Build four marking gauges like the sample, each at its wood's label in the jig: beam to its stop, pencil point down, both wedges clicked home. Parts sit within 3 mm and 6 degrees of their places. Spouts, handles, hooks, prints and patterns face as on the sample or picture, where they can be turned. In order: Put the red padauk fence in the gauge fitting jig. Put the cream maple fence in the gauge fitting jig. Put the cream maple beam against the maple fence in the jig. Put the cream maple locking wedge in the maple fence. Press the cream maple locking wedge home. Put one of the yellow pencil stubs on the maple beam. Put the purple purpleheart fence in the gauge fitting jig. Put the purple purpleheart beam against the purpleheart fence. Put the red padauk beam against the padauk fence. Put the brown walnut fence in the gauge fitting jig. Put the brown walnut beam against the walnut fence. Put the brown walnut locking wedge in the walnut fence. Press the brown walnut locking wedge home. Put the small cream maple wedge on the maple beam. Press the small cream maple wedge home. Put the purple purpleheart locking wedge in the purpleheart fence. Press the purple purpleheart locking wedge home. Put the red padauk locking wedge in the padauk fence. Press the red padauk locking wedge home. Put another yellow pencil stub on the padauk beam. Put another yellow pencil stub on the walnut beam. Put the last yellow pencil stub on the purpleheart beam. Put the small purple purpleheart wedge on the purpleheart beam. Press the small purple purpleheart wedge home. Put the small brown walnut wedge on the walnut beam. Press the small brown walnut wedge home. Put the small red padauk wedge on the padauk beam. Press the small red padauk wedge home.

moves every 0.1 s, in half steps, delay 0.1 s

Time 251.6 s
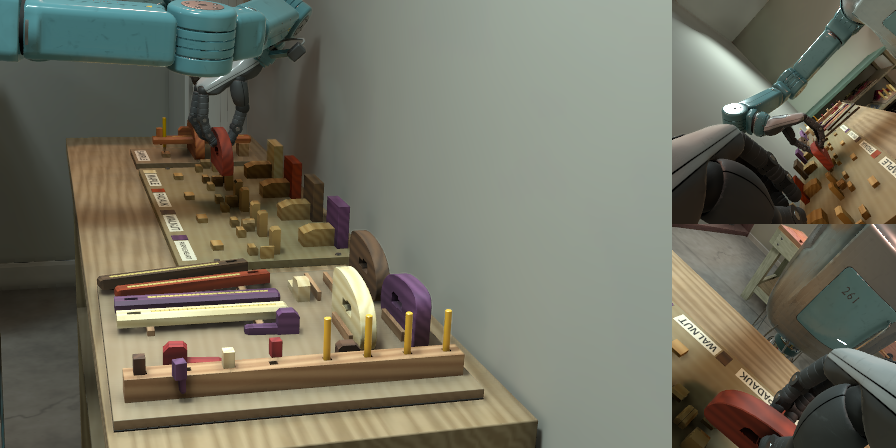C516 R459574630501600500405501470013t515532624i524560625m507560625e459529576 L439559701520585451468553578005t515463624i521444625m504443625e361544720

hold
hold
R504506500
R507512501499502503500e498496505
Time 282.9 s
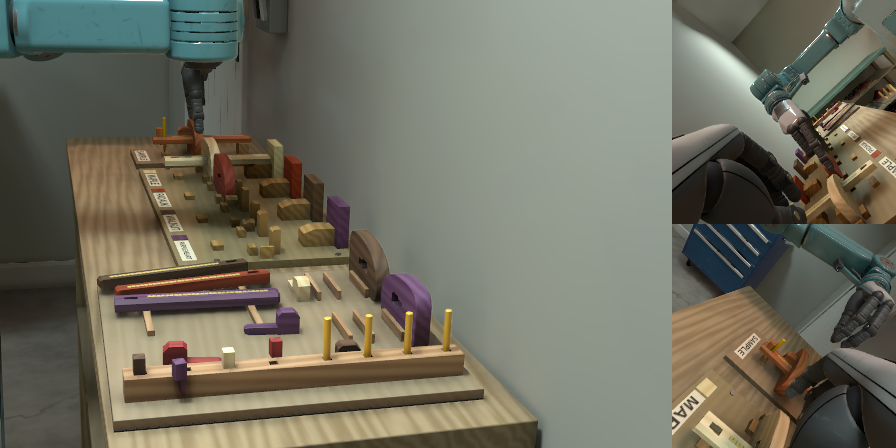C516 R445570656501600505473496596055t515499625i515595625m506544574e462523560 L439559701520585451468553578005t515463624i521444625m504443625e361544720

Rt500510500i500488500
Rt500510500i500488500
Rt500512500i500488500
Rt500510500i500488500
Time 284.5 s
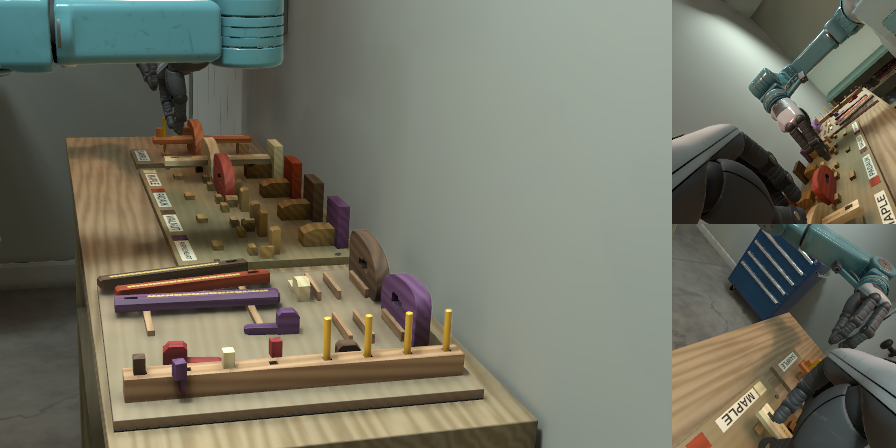C516 R439570635500600505451496587006t516532624i516562624m506544573e479522546 L422559677532585457449553568005t515463624i521444625m504443625e342544676

Ri499504501 B493483514
hold
hold
hold
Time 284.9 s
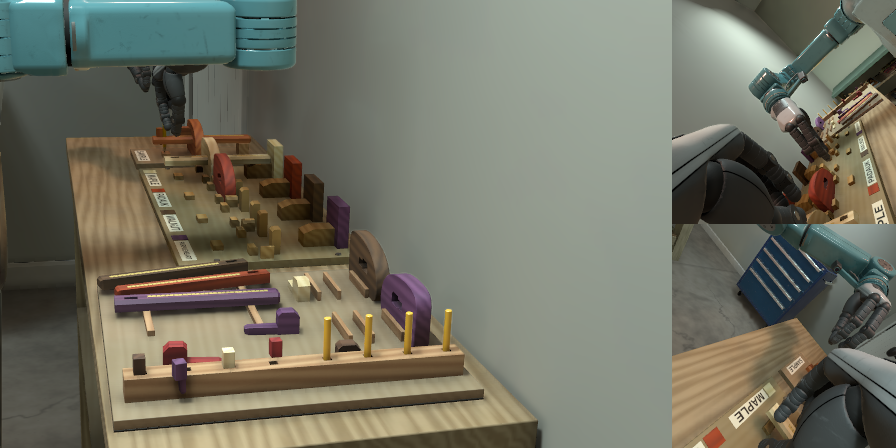C516 R439570633500600505449496586010t515529624i515565625m506543574e481522545 L421559675533585458448553567005t515463624i521444625m504443625e341544672

hold
hold
hold
hold
R505500491500496500500
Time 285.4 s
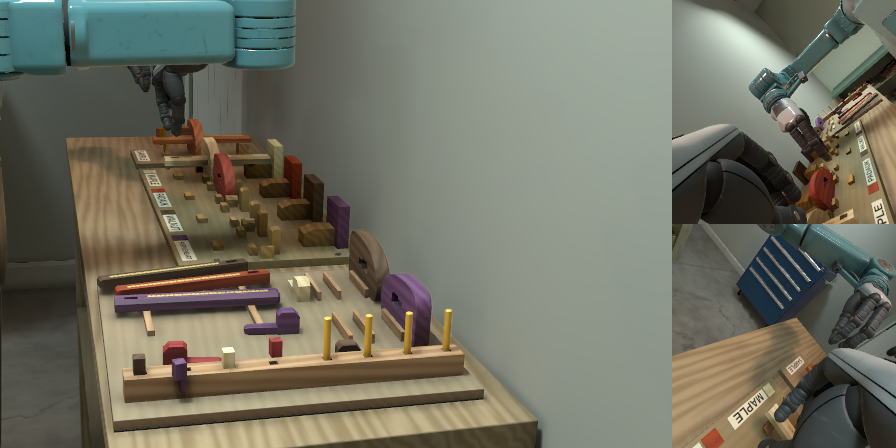C516 R439570633500600505449496586011t515529624i515565625m506543574e481522545 L421559675533585458448553567005t515463624i521444625m504443625e341544672

R510502478500490500500
R522506458500480500500
R531508439500472500500
R540510418498462501500
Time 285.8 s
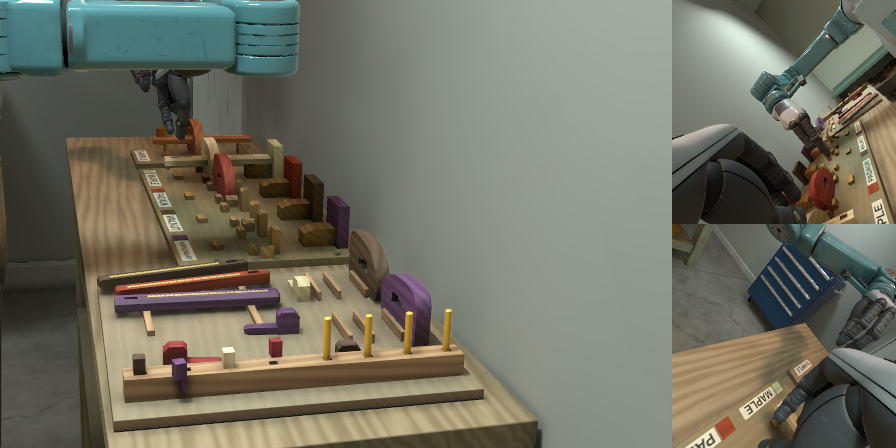C516 R443571625500600505438496578011t515529624i515565625m506544574e483525538 L421559675533585458448553567005t515463624i521444625m504443625e341544672

R547510405498456501500
R553512398498452501500e509514427
R555512397497450499500e505508433
R554512395497450499500e501506439
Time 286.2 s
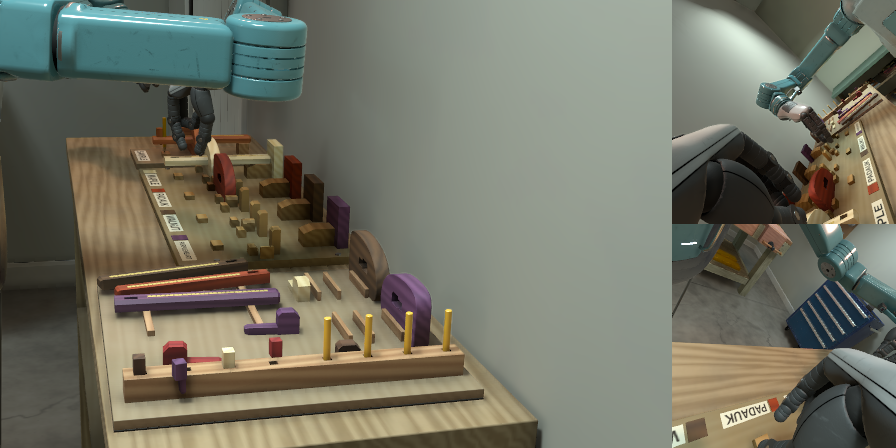C516 R453573605498600504416496554011t515529624i515565625m506544574e485528522 L421559675533585458448553567005t515463624i521444625m504443625e341544672

R554512395497450499500e498506442
R554512395497450499500e497502445
R552512396496452500500
R554512395496456500500
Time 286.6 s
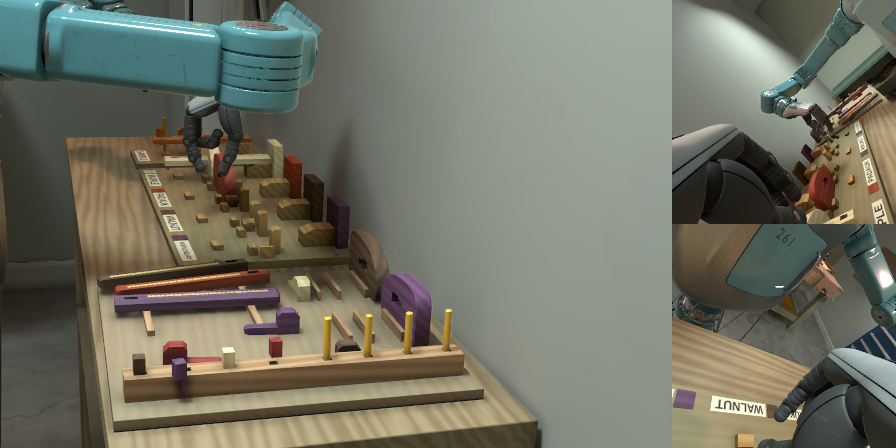C516 R464576583497600503402497522011t515529624i515565625m506544574e484529510 L421559675533585458448553567005t515463624i521444625m504443625e341544672

R554512395497462499500
R553512393497468499500
R554512395497474499500
R554512395497476499500
